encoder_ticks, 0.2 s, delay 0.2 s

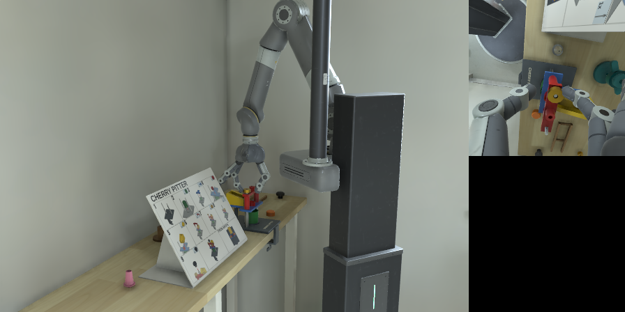R joints -42 20 -12 140 4 24 -33, 355 175 174, 1 0 -100, 68 73 0, 44, tips 0 -30 176, 30 122 159, 0 37 179, -30 122 159. Torso joints 927. Base. Camera -1245 994 654, 89 -42 -19, -43 -90 0
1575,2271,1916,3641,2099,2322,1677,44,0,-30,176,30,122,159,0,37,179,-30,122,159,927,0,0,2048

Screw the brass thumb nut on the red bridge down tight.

1617,2283,1915,3620,2095,2338,1639,30,0,-31,176,30,123,158,0,22,176,-30,123,158,927,0,0,2047
